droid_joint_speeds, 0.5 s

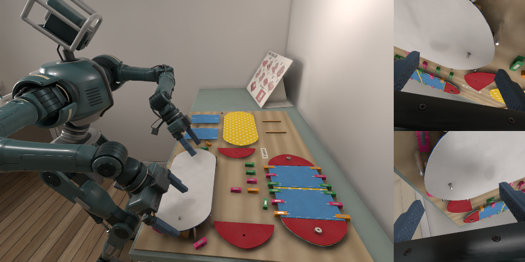R joints 111 79 -120 94 -85 43 16, 536 -448 78, 57 16 -80, 0 98 20, 110. L joints 87 -6 -94 76 -126 73 93, 535 -152 78, 57 -17 -80, 0 98 -21, 110. Torso joints 326. Base. Camera 662 -832 494, -15 88 -45, 99 14 -7

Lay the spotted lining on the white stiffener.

[0.08, 0.03, 0.09, -0.04, 0.06, 0.18, -0.07, 0.00, 0.09, 0.05, 0.08, 0.06, 0.08, 0.08, -0.05, 0.00, 0.000, 0.000, 0.000, 0.000]
